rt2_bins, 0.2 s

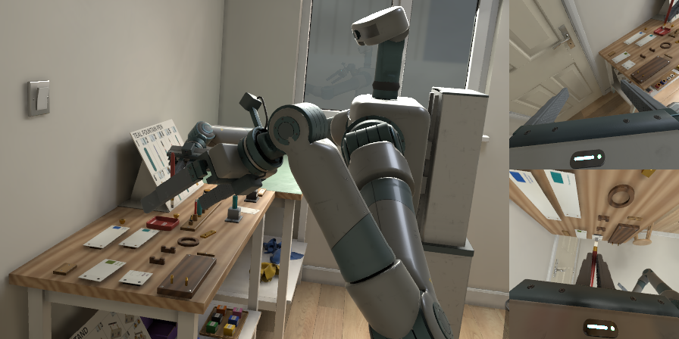R 606 -72 946, 3 88 -47, -100 4 1, 11. L 392 521 1088, 76 -26 -60, -43 -89 -15, 128. Base. Camera 113 1365 1349, 18 -96 -22, -98 -19 7

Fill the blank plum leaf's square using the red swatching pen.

0 127 167 125 131 126 135 255 128 128 128 128 128 128 0 128 128 128
